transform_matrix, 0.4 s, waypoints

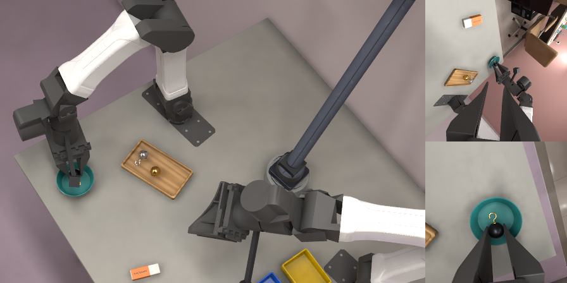R 352 -329 833, 10 7 -99, 93 -37 7, 24. L 295 -8 1007, 33 -74 -59, 52 -38 77, 26. Camera 614 213 2140, -37 -27 -89, -71 70 9
right matrix: 0.364 0.925 0.104 0.352 0.925 -0.372 0.072 -0.329 0.105 0.070 -0.992 0.833; gripper: 0.024
left matrix: 0.788 0.519 0.332 0.295 0.559 -0.375 -0.739 -0.008 -0.259 0.768 -0.586 1.007; gripper: 0.026

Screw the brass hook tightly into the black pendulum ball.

right matrix: 0.365 0.925 0.103 0.352 0.925 -0.373 0.072 -0.328 0.105 0.069 -0.992 0.821; gripper: 0.014
left matrix: 0.788 0.519 0.332 0.295 0.559 -0.376 -0.739 -0.009 -0.258 0.768 -0.586 1.006
